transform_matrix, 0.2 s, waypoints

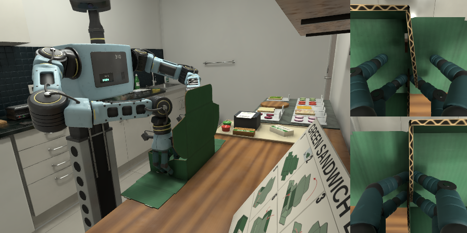R 468 -128 887, 6 0 -100, 0 100 0, 0, tips 18 -4 129, 19 10 131, -19 7 128, -19 -7 128. L 466 109 885, 3 0 -100, 1 100 0, 64, tips 18 40 131, 19 -40 131, -19 -9 130, -19 9 130. Base. Camera 860 -671 1247, -52 81 -25, 85 53 -6
right matrix: -0.998 -0.004 0.064 0.468 -0.004 1.000 -0.002 -0.128 -0.064 -0.003 -0.998 0.887; gripper: 0.000; thumb: 0.018 -0.004 0.129; index: 0.019 0.010 0.131; middle: -0.019 0.007 0.128; ring: -0.019 -0.007 0.128
left matrix: -0.999 0.006 0.033 0.466 0.006 1.000 0.000 0.109 -0.033 0.000 -0.999 0.885; gripper: 0.064; thumb: 0.018 0.040 0.131; index: 0.019 -0.040 0.131; middle: -0.019 -0.009 0.130; ring: -0.019 0.009 0.130
base: 0.000 0.000 0.000

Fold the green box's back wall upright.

right matrix: -0.999 0.013 0.051 0.469 0.006 0.993 -0.119 -0.127 -0.052 -0.118 -0.992 0.886; thumb: 0.018 0.005 0.125; index: 0.019 -0.005 0.124; middle: -0.019 -0.005 0.122; ring: -0.019 0.005 0.123
left matrix: -0.999 0.006 0.031 0.466 0.006 1.000 0.000 0.111 -0.031 0.001 -1.000 0.909; gripper: 0.074; thumb: 0.018 0.043 0.131; index: 0.019 -0.044 0.131; middle: -0.019 -0.037 0.130; ring: -0.019 0.037 0.130
base: 0.000 -0.001 0.000
